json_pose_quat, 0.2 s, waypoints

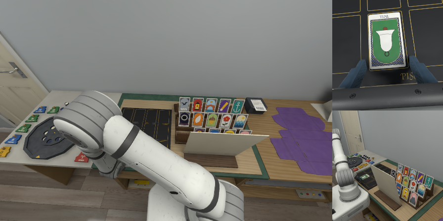R 333 369 38, 58 -4 -81, -7 -100 0, 79. Base. Head 0 48. Camera 2 150 803, 67 0 -74, 0 -100 0
{"arm": {"position": [0.333, 0.369, 0.038], "rotation": [0.012, 0.952, -0.031, 0.305], "gripper": 0.079}, "base": [0.000, 0.000, 0.000], "head": [-0.001, 0.838]}

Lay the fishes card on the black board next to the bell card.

{"arm": {"position": [0.334, 0.369, 0.042], "rotation": [0.012, 0.952, -0.031, 0.304]}, "head": [0.001, 0.836]}
